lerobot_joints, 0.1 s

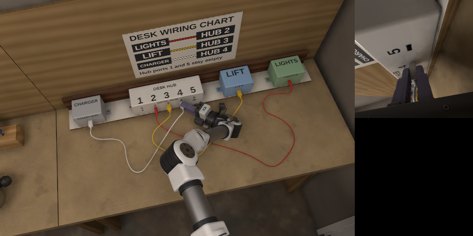R joints -6 89 132 79 155 97 -42, 898 -112 50, 80 58 -15, -13 -8 -99, 11. Torso joints 647. Base. Camera 299 71 1180, 44 -11 -89, -35 -93 -6
{"j1.pos": -5.6, "j2.pos": 88.6, "j3.pos": 131.5, "j4.pos": 79.5, "j5.pos": 154.5, "j6.pos": 97.1, "j7.pos": -42.5, "grip.pos": 10, "t1.pos": 646.7, "forward.pos": 0.0, "left.pos": 0.0, "turn_left.pos": 0.0}

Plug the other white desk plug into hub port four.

{"j1.pos": -6.2, "j2.pos": 89.1, "j3.pos": 131.6, "j4.pos": 80.4, "j5.pos": 155.2, "j6.pos": 96.3, "j7.pos": -42.9, "grip.pos": 23, "t1.pos": 646.7, "forward.pos": 0.4, "left.pos": -0.1, "turn_left.pos": 0.0}
